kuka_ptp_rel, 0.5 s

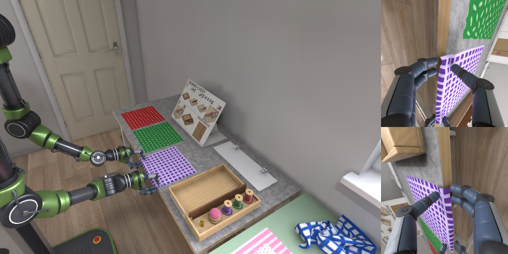R joints -28 -11 71 -126 -37 -45, 502 -108 2, 70 -1 -71, -71 1 -70, 20, tips 0 -17 143, 12 19 145, -12 19 145. L joints -30 -10 71 -125 -37 -45, 502 97 2, 70 0 -71, 71 -1 70, 25, tips 0 21 145, 12 -21 146, -12 -21 146. Torso joints 747. Base. Camera 275 -824 837, 42 72 -56, 86 -51 0

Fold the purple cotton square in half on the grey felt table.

R: PTP_REL {A1 4.48, A2 1.59, A3 8.80, A4 51.84, A5 11.01, A6 -51.96}
R: GRIP(10.9)
R: SET_thumb({thumb_x 0.0, thumb_y 9.3, thumb_z -1.9})
R: SET_index({index_x 0.0, index_y -6.6, index_z -1.2})
R: SET_middle({middle_x 0.0, middle_y -5.9, middle_z -1.2})
L: PTP_REL {A1 4.78, A2 1.72, A3 9.04, A4 53.38, A5 11.00, A6 -53.34}
L: GRIP(19.3)
L: SET_thumb({thumb_x 0.0, thumb_y -0.6, thumb_z 0.0})
L: SET_index({index_x 0.0, index_y 0.4, index_z 0.3})
L: SET_middle({middle_x 0.0, middle_y 0.0, middle_z 0.8})
